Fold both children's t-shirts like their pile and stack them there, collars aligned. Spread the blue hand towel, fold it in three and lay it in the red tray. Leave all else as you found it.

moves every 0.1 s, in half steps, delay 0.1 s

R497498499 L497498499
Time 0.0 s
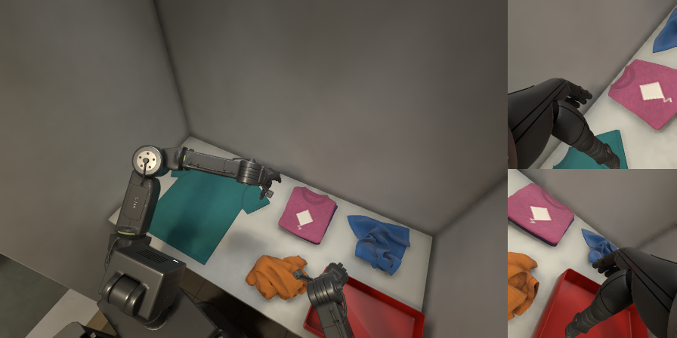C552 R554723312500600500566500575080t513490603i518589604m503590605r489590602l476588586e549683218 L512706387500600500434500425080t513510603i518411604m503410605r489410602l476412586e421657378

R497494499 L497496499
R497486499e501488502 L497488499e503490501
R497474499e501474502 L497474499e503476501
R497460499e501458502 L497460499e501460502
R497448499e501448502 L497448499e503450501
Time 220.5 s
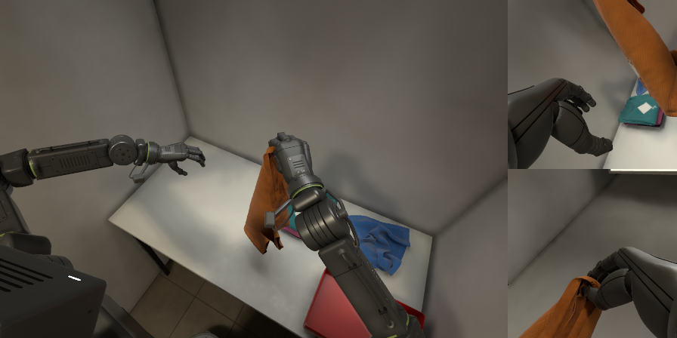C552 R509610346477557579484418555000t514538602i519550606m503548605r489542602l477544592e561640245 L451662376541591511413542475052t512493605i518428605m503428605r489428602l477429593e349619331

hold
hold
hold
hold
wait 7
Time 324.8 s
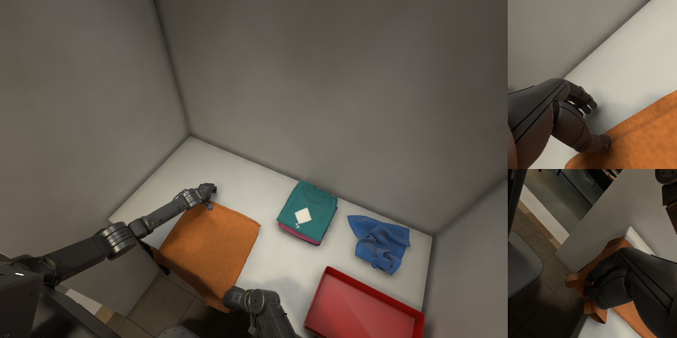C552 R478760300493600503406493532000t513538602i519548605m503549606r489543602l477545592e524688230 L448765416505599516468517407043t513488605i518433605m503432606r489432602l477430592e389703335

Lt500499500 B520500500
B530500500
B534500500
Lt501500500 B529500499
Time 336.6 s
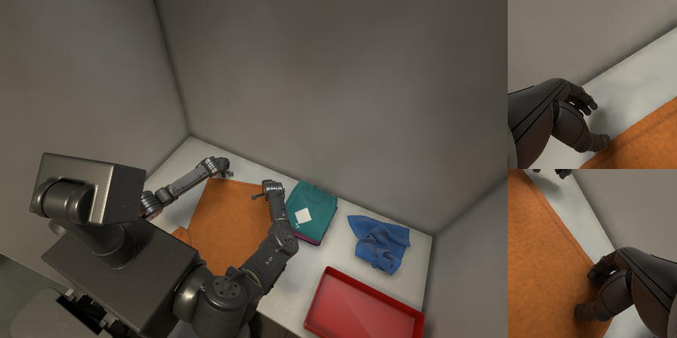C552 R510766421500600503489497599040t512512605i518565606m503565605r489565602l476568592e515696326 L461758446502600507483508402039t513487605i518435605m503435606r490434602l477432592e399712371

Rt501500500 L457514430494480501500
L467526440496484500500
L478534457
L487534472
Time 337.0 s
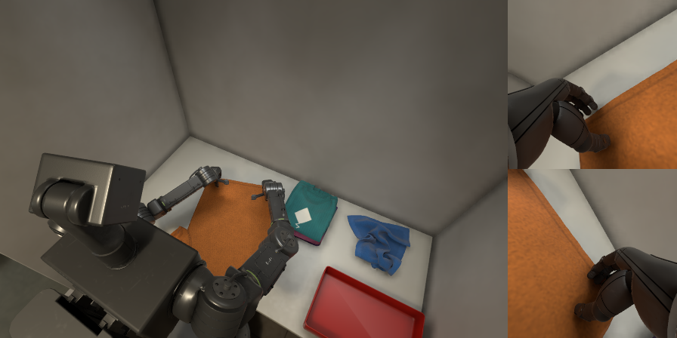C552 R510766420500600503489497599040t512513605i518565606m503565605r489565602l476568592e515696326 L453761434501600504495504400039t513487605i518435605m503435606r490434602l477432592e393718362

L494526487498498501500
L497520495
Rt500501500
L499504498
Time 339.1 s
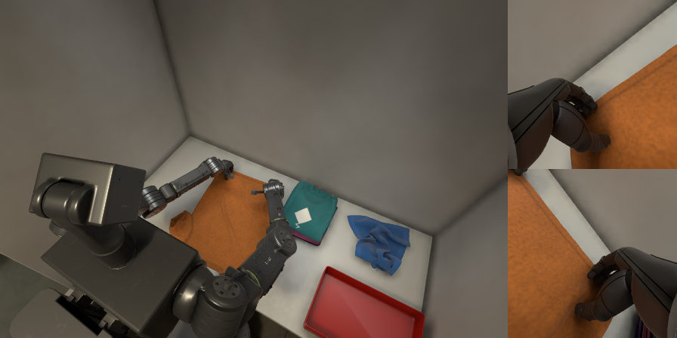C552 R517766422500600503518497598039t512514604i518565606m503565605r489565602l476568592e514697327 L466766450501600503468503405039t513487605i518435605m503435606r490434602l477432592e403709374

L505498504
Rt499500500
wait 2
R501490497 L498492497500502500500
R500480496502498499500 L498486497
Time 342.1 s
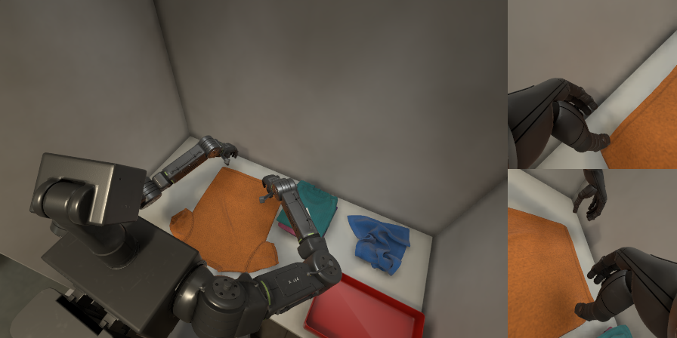C552 R511734403496599511466488593039t512514604i518565606m503565605r489566602l476568592e541688305 L471737449502600504443504418039t513486605i518435605m503435606r490434602l477432592e398704381

R487478454501466502500 L513474494499514498500
R486480452501466502500t500499500i500501500m500501500 L515474493501514497500
R488482451500464500500 L515476493502514499500
R487482449500462500500 L516476492502516499500i500499500
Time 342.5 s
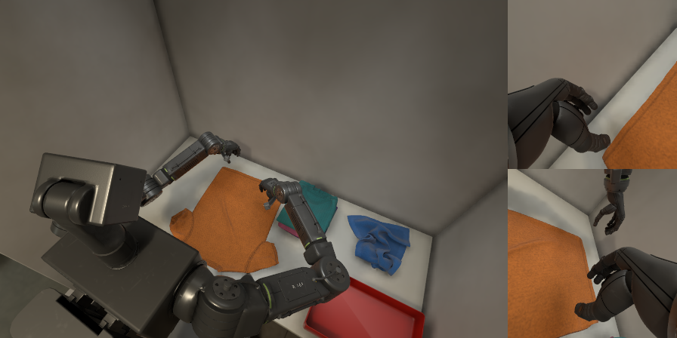C552 R509730395494599511449487585039t512514604i518565606m503565605r489566602l476568592e545686300 L473733448503600503436504423040t513487605i518435605m503434606r490434602l477432592e399702383

R488482446501462502500 L516478492500516500500
R487484445501460502500 L519478493500516500500
R487486445501460502500 L519480493500516500500
R486488443500458500500l500501500 L519478493500518500500r500499500l500499500
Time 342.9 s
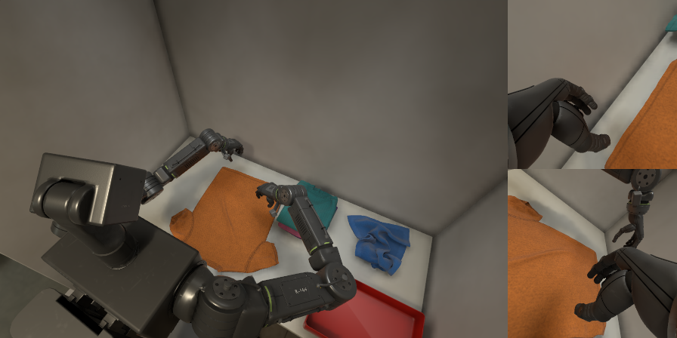C552 R507727386491599510431487571040t512513604i518566606m503566605r489566602l476568592e547684295 L476729447503600503430504429040t513487605i518434605m503434606r490434602l477432592e400701384

R485490441498456501500 L519478493499518498500
R485492439498456501500e508490486 L519480493501518497500
R485494439498454501500 L519482493502518499500
R485494439500454500500 L519482493502518499500
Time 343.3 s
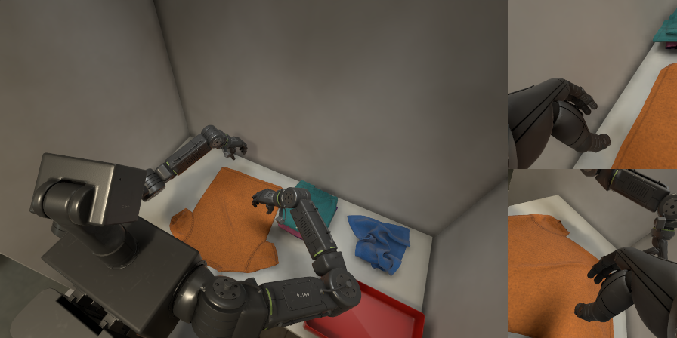C552 R504725376488599507415486552041t512513604i518566606m503566605r489566602l476568592e548683291 L480726446504600503423505437040t513487605i518434605m503434606r490433602l477431592e402698386

R488496446500460500500 L517486494500516500500
R490498457498470501500 L514488496500512500500
R493498474498482501500 L508492495
L502496496
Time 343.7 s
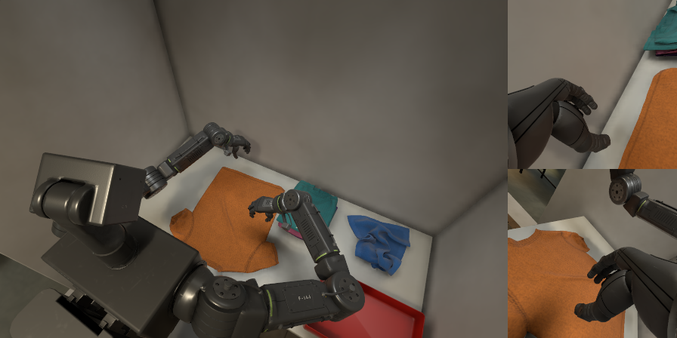C552 R502725367487599505406486530041t512513604i518566606m503566605r489566602l476568592e549682289 L484724445504600503417505445040t513487605i518434605m503434606r490433602l477431592e404696387

hold
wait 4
R496500498
hold
hold
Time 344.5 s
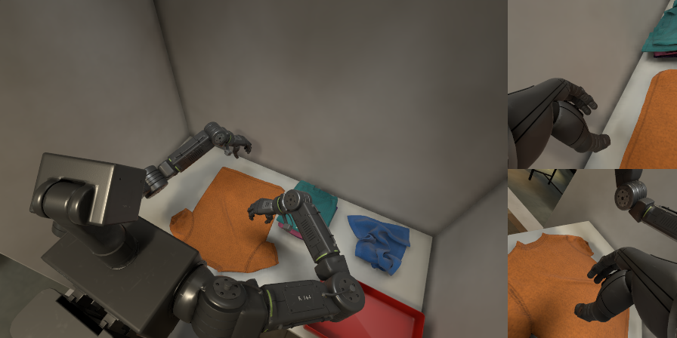C552 R502725365486599504405486527041t512513604i518566606m503566605r489566602l476568592e549682289 L484723445504600503416505446040t513487605i518434605m503434606r490433602l477431592e405696387

R497498499
L497498499
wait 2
B500499495
B499496481
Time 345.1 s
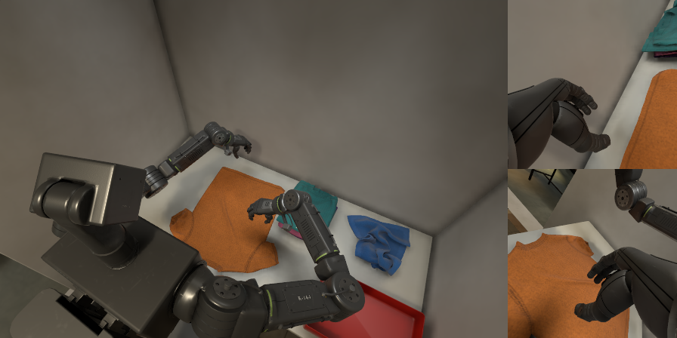C552 R502725365486599504405486527041t512513604i518566606m503566605r489566602l476568592e549682289 L484723445504600503416505446040t513487605i518434605m503434606r490433602l477431592e405696387

B498493463
B497490449
B497489444
B497490449
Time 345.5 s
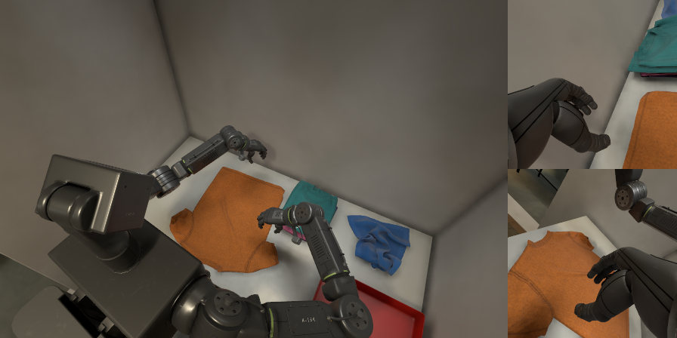C552 R512725354487599505408486537041t512513604i518566606m503566605r489566602l476568592e551682275 L504723435505600502410505456040t513487605i518434605m503434606r490433602l477431592e416696387

B498493463
B499496482
hold
hold
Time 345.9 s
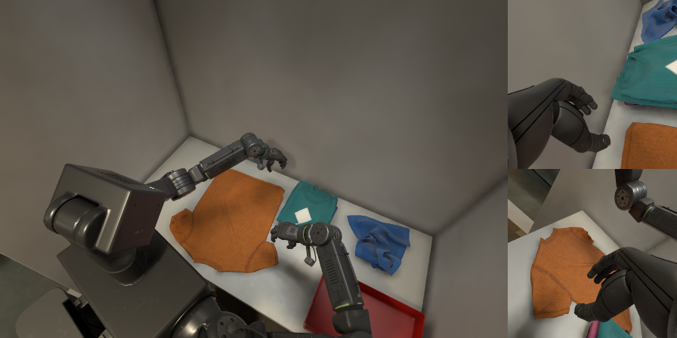C552 R521725343487599507412486546041t512513604i518566606m503566605r489566602l476568592e551682259 L520723425504600502407505464040t513487605i518434605m503434606r490433602l477431592e430696385

hold
L500498496
hold
hold
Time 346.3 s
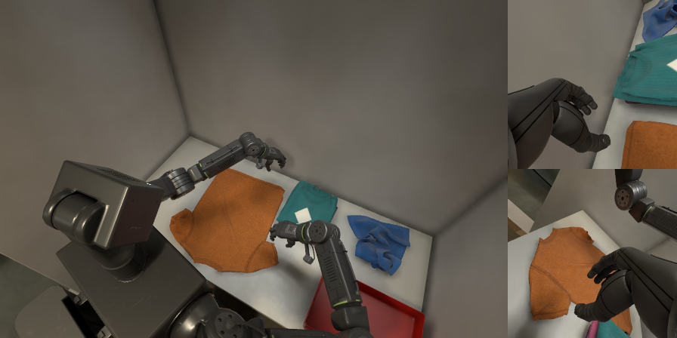C552 R520725344487599506412486545041t512513604i518566606m503566605r489566602l476568592e551682259 L519723425505600502407505464040t513487605i518434605m503434606r490433602l477431592e430696385

hold
hold
R497502499 L497502499
R497514499e499516503 L499512498e503512501
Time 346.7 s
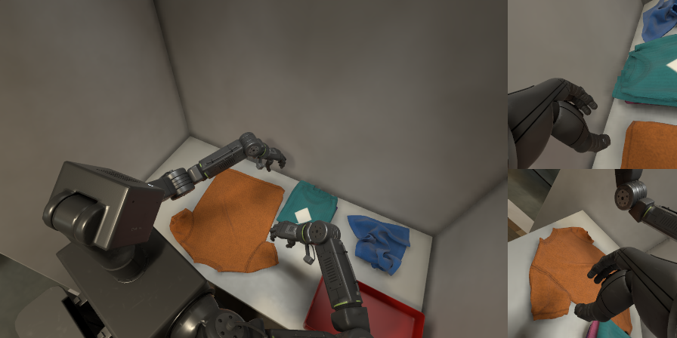C552 R520725344487599506412486546041t512513604i518566606m503566605r489566602l476568592e551682259 L519723425505600502407505464040t513487605i518434605m503434606r490433602l477431592e430696385

R499530498e499534503 L498530497e503530501
R499548498e499550503 L497548499e504546500
R497562499e498558504 L497562499e503554498
R497562499e498558504 L497562499e503554498
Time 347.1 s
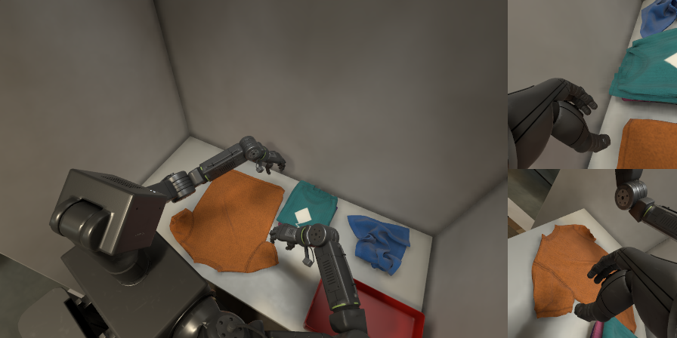C552 R520731344487599506412486546041t512513604i518566606m503566605r489566602l476568592e551686259 L519729425505600502407505464040t513487605i518434605m503434606r490433602l477431592e430700384

R497556499e499554503 L497556499e503552498
R497550499e499552503 L497550499e504550500
R497546499e499552503 L497546499e503548501
R497538499e502548503 L499538498e504546502
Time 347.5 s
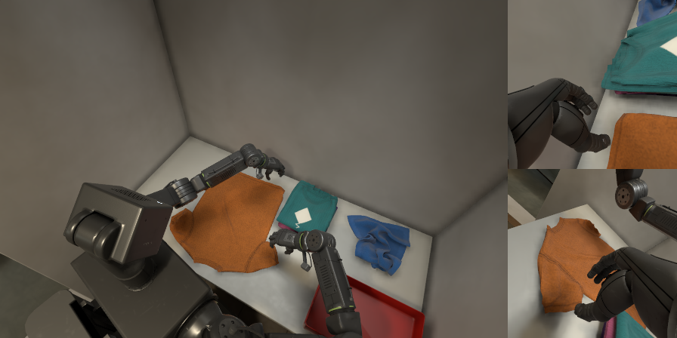C552 R520741344487599506412486546041t512513604i518566606m503566605r489566602l476568592e551696259 L519739425505600502407505464040t513487605i518434605m503434606r490433602l477431592e430710384

R499522498e502532503 L499522498e504530502
R499508498
hold
L496498498
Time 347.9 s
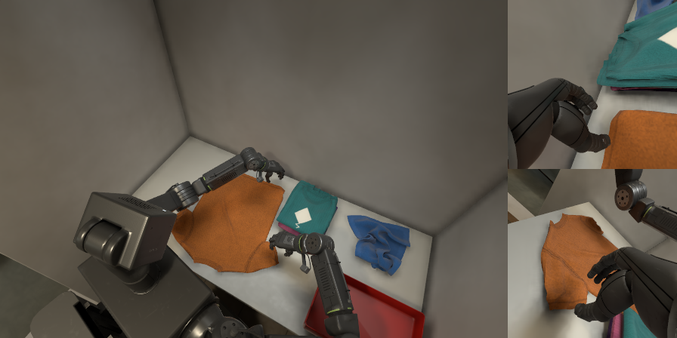C552 R520745344487599506412486545041t512513604i518566606m503566605r489566602l476568592e551702259 L519743425505600502407505464040t513487605i518434605m503434606r490433602l477431592e430716384

hold
hold
hold
R491510501498492497500 L504510495500508500500t500499500i500501500m500501500r500501500l500501500
R485520502499484494500t500501500r500499500l501498500 L510522489500518500500t500497500i500503500m500503500r500503500l500502500
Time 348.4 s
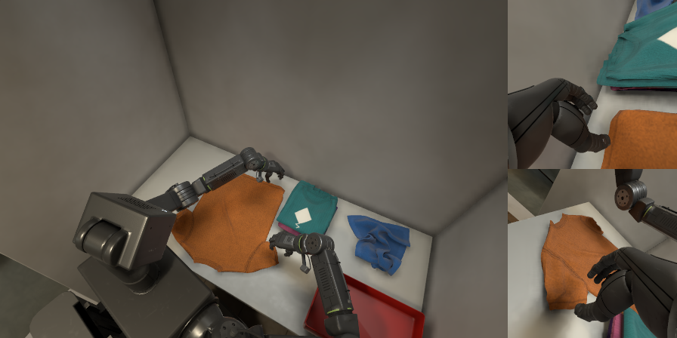C552 R520745344487599506412486545041t512513604i518566606m503566605r489566602l476568592e551702259 L519743425505600502407505464040t513487605i518434605m503434606r490433602l477431592e430716384

R475534506496472490500t501505500i500497500m500499500 L517538482499532503500t500496500i500502500m500502500r500504500l500504500
R471544506495466489500t500502500i500498500m500498500r500498500l500498500e493508554 L521550480499538503500t501490498i500505499m500503499r500504500l500505500
R469548507496464486500t500504500i500498500m500499500e496500557 L521554480499540503500t500499500i500501500m500501500
R473548505497468488500t500499500m500499500e498494553 L519554481498536501500t500495499i500504499m500503499r500502500
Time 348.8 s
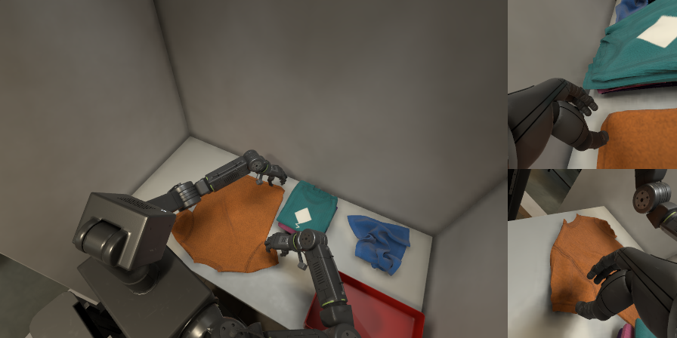C552 R517751345492600502405492531036t513516604i518564606m503565605r489565602l477566592e550704265 L523750423503600501402503481030t513480604i518438605m503437605r490437602l476436592e432715384

R480544503499474491500m500499500e496498543 L515550486500528500500t499502500i500501500m500502500
R487542501499482494500 L511544488500520500500t500497500i500502500m500501500
R493540500501488497500 L506540491500514500500t500492499i500504500m500502500
R497538499501492497500 L503538493t500500501i500500501m500501500
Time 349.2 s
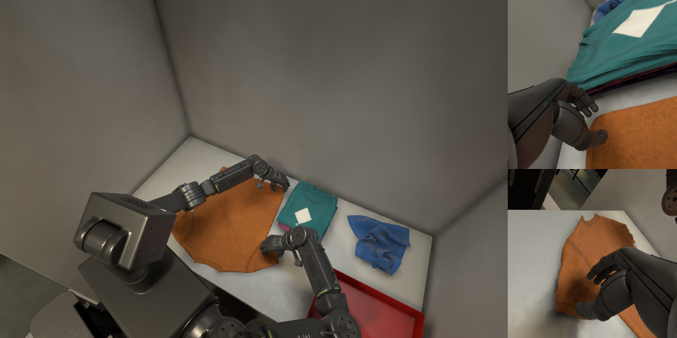C552 R514758345497600500402497517036t513515604i518564606m503564605r489564602l477566592e550703272 L525758421503600500400503497028t513480604i518440605m503439605r490439602l476437592e438713382

R497536499500494500500 L501534497500506500500t500504501
R497532499500496500500 L500530496i500498500m500499500
R499524498 L499524498
R497518499 L498518497
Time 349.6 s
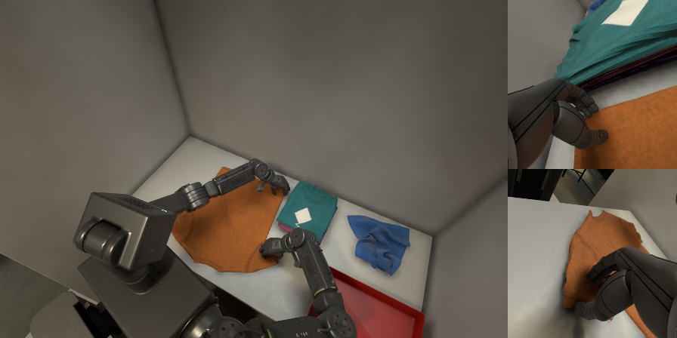C552 R514765345497600500401497513036t513515604i518564606m503564605r489564602l477566592e548706274 L526765420503600500400503502028t513481605i518440605m503440605r490439602l476437592e441712381

hold
hold
R499506498 Lt500501500
hold
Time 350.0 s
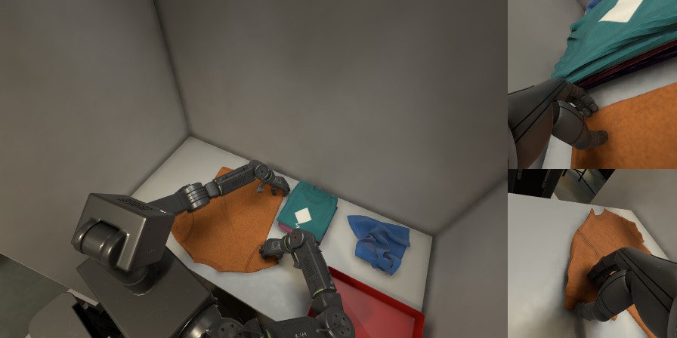C552 R514766345497600501401497513036t513514604i518563605m503564605r489564602l477566592e547707274 L526766420503600500400503502029t512481604i518440605m503439605r490439602l476437592e442711380

Ri500501500
hold
Rt500502500i500498500r500496500l500496500 L494506499500502500500t501498500r500504500l500504500
R494504499t501507499i500495499m500498500r500494500l500494500 L493506500t501493499i500503500m500501500r500505500l500505500
R493504500t501514498i500492499m500496500 L490506499t501486497i500506499m500503499
R491504501t502522495i500488498m500494499r500496500l500496500 L490504499t502480494i499510498m500505499r500503500l501503500
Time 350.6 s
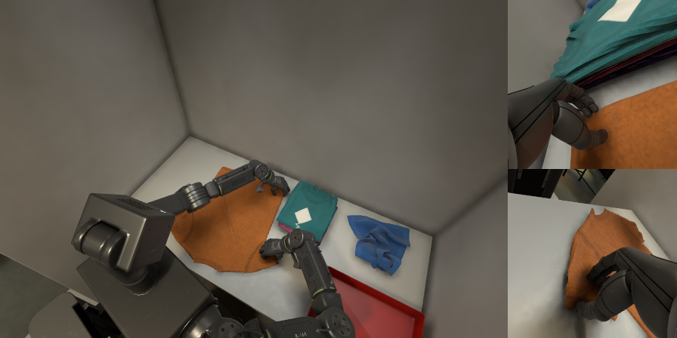C552 R513766345498600501401498513034t512516604i518562605m503563605r489561602l477563592e547707274 L526766420502600500400502502027t513480604i518440605m503439605r490442602l476440592e442711380

R491504501t502519495i500489498m500494499r500497500l500497500 L492504498t502482494i499510497m500506499r500503500
R493502500t501513496i499491498m500494499r500496500l500495500 L492502498i500508498m500505499r500503500l500503500
R492502498t500507497i499493498m500495499r500495500l500495500 L491500496t500493498i500506499m500504500r500503500l500503500
Rt500504499m500496500r500495500l500495500 L489500497i500506499m500503500r500503500l500503500
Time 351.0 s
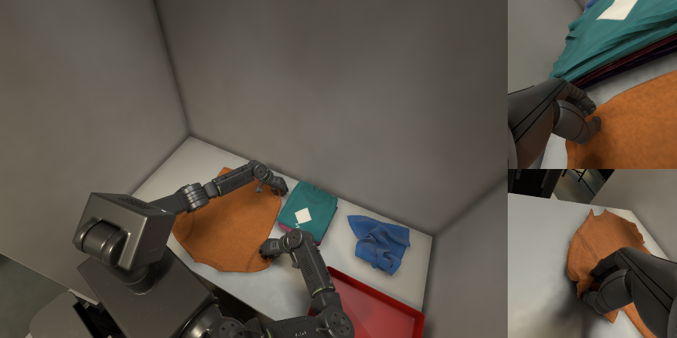C552 R512767346497600501401497513004t514536600i517551604m503555604r489555602l476557592e547707274 L525767420503600500400503503001t514462599i517449603m503446603r490446602l477444592e441712380

R493502500t501506498i500493498m500497500r500496500 L489500497t500493498i500507498m500504500r500503500l500503500
R493500500t501507498i500493499m500497500r500497500l501497500 L488500500r500503500l500503500
R490502499t501509497i500492498m500497499r500497500 L490500499t501492497i500508498m500504500r500503500l500503500
R490502499i500492498m500497500l500498500 L490500499t501491496r500503500l500503500
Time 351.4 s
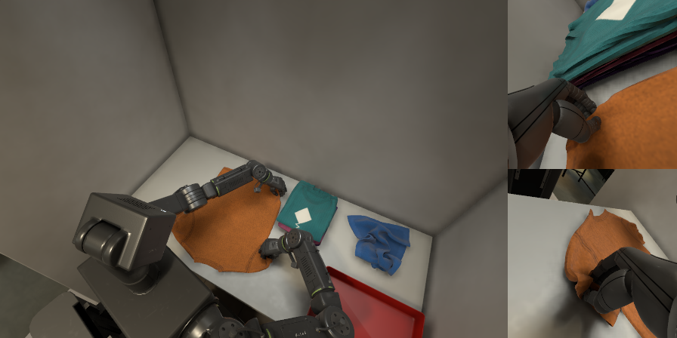C552 R511767346497600501401497513002t514536601i517550604m503552604r489550602l477552592e547707274 L524767420503600500400503502000t514461600i518450604m503449604r490450602l477448592e439714381

Rt501510496i500491497m500496499r500498500l500498500 L489502497i499509497m500504499
R493502500r500498500l500498500 L489502497t501490496i499509497r500502500l500502500
R493502500t501511496i500490497m500496499l500498500 Li500510497m500504499
Li500510497
